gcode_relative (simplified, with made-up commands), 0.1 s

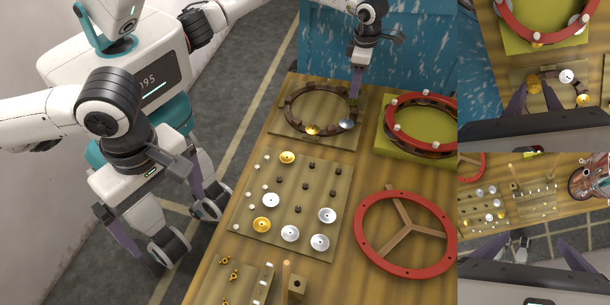R 470 -200 318, 0 0 -100, 0 -100 0, 128. L 420 530 74, 0 0 -100, 37 -93 0, 43. Base. Camera 782 -298 820, -50 41 -76, 72 69 -11

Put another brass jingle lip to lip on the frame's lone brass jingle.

T2 G91 G1 X0.0 Y0.0 Z0.0 A0.0 B0.0 C0.0 S39.5
